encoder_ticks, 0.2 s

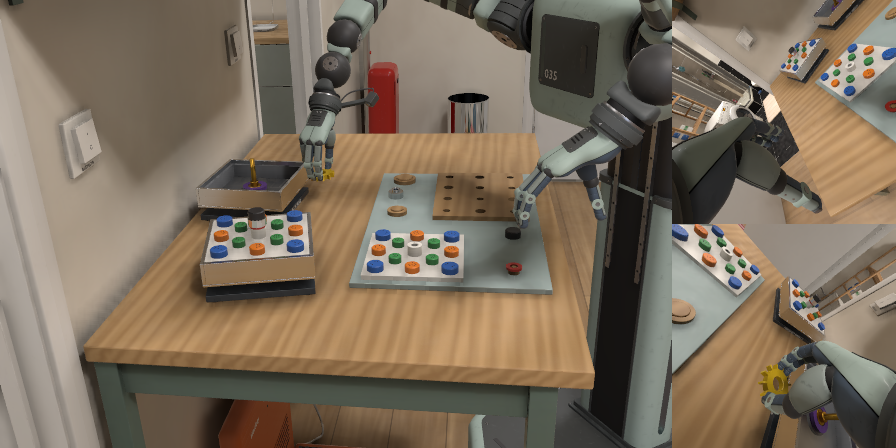R joints 132 52 23 110 16 -6 -76, 498 -250 77, -1 0 -100, 77 64 0, 32, tips 13 18 104, 19 62 105, 6 64 105, -8 34 50. L joints 143 0 -59 124 -68 -7 -49, 415 338 183, 1 0 -100, -90 44 -1, 81, tips 13 10 103, 18 -89 104, 3 -89 105, -11 -90 102. Torso joints 735. Base. Camera 1006 1014 563, -35 -84 -40, -91 41 -5
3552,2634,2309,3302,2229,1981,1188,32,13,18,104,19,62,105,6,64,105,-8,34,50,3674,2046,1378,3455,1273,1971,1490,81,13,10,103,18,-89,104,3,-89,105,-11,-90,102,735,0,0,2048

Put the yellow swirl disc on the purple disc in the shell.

3548,2602,2321,3190,2234,1891,1201,17,13,28,102,20,58,104,5,57,103,-8,34,49,3674,2046,1378,3456,1273,1971,1490,81,13,10,103,18,-89,104,3,-89,105,-11,-90,102,735,0,0,2048
